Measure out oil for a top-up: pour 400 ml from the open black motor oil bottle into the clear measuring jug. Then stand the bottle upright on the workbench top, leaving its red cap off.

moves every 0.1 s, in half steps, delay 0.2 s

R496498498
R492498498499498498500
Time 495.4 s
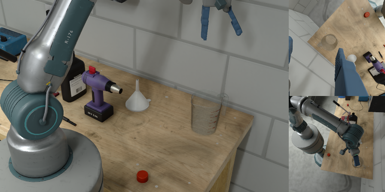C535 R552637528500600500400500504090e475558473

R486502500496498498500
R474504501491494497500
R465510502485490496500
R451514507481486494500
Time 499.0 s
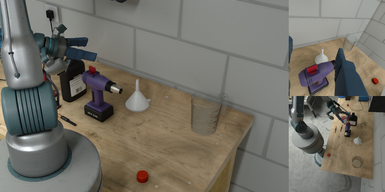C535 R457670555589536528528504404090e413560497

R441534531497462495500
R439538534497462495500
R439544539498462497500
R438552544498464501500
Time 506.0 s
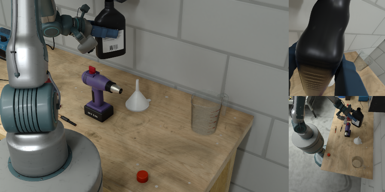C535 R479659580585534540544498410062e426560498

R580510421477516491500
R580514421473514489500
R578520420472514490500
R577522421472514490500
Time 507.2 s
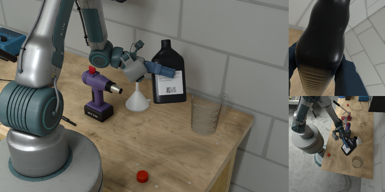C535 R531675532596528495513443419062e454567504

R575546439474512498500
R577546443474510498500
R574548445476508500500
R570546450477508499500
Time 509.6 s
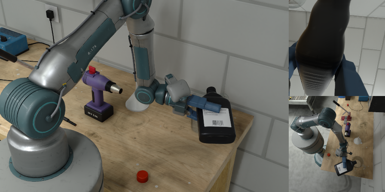C535 R567693508594506466500402481062e489597511

R498486501490500500500
R498488501492500498500
R497490499493500500500
R497490499493500500500
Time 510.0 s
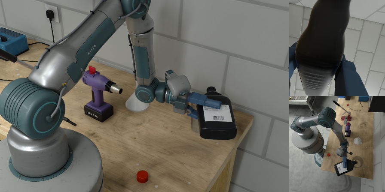C535 R567690508594503465500400490062e489596511

R497490499494500499500
R497492499494500499500
hold
R496492498
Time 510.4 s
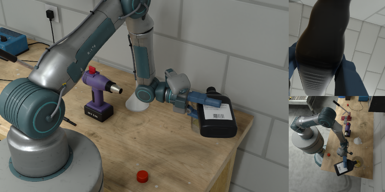C535 R567689509594502465500400495062e489597511

R498492497497500499500
R499492498
R499492498497500499500
R497492499497500499500
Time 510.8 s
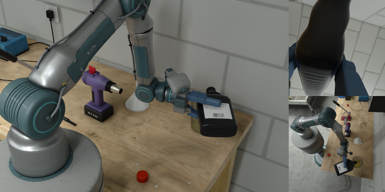C535 R567689509594501465500400497062e489597511

R497492499497500499500
R497494499497500499500
R496494498497500499500
R496492498497500499500
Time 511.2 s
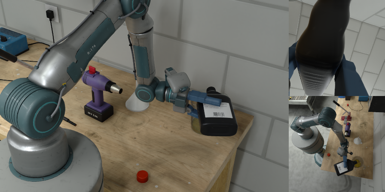C535 R567688509594500465500400498062e489597511

hold
R499494498
hold
hold
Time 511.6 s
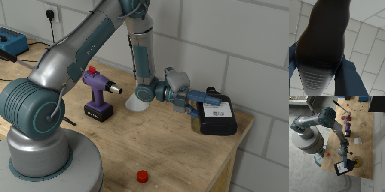C535 R567688509594500465500400500062e488597511

hold
hold
R496494498
R493494497
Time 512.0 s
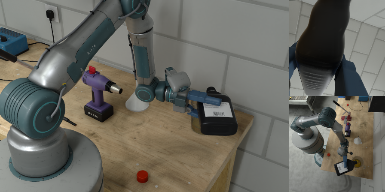C535 R567688509594500465500400500062e489597511

hold
hold
R496496498
hold
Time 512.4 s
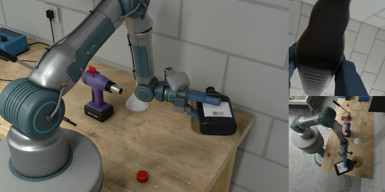C535 R566688509594500465500400500062e488597511

hold
R498494497497500499500
hold
R499494498
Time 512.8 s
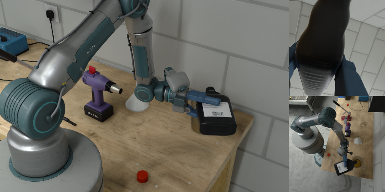C535 R566688509594500465500400500062e488597512

hold
hold
R496494498
hold
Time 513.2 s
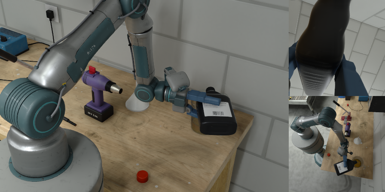C535 R566688509594500465500400501062e488597512

hold
hold
hold
hold
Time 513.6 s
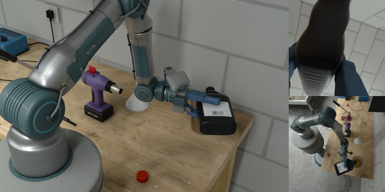C535 R566688509594500465500400501062e488597512

hold
hold
hold
hold
